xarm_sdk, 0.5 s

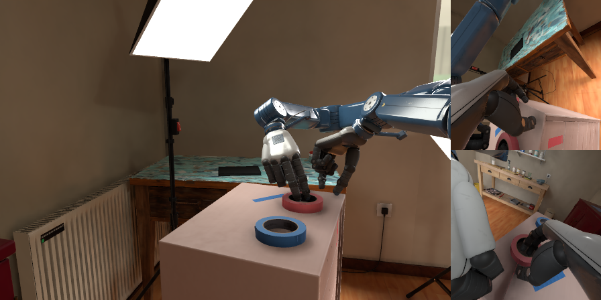R 512 -445 878, -19 26 -95, 66 75 7, 42, tips 21 35 177, 34 98 178, 9 98 178, -14 58 91, -31 56 83. L 386 -447 873, 31 -4 -95, 12 99 0, 25, tips 21 -35 176, 22 -99 179, 9 -62 105, -14 -57 94, -30 -55 85. Camera 1172 228 1177, -51 -84 -19, -86 52 -1
right.set_servo_cartesian([512.0, -444.7, 877.6, 175.8, -18.2, 140.1])
right.set_gripper_position(263)
right.move_thumb(21.3, 34.7, 176.9)
right.move_index(33.9, 98.0, 178.3)
right.move_middle(8.5, 98.2, 177.5)
right.move_ring(-13.8, 58.2, 91.2)
right.move_little(-30.7, 55.9, 83.5)
left.set_servo_cartesian([385.7, -447.3, 872.9, 180.0, 18.3, 172.9])
left.set_gripper_position(154)
left.move_thumb(21.0, -34.8, 176.5)
left.move_index(21.5, -99.5, 178.6)
left.move_middle(9.1, -61.9, 105.3)
left.move_ring(-14.2, -57.0, 94.2)
left.move_little(-30.1, -55.4, 84.8)

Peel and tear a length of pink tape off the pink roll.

right.set_servo_cartesian([505.4, -439.5, 877.8, 175.6, -18.1, 130.2])
right.move_thumb(21.5, 35.0, 176.9)
right.move_index(33.9, 98.0, 178.4)
right.move_middle(8.5, 98.3, 177.5)
right.move_ring(-13.8, 57.2, 93.7)
right.move_little(-29.8, 56.0, 84.9)
left.set_servo_cartesian([380.8, -440.4, 873.4, 180.2, 18.3, 153.4])
left.set_gripper_position(155)
left.move_thumb(20.9, -34.9, 176.5)
left.move_index(21.9, -99.6, 178.6)
left.move_middle(9.0, -61.8, 105.3)
left.move_ring(-14.7, -56.5, 93.5)
left.move_little(-29.7, -55.3, 84.9)
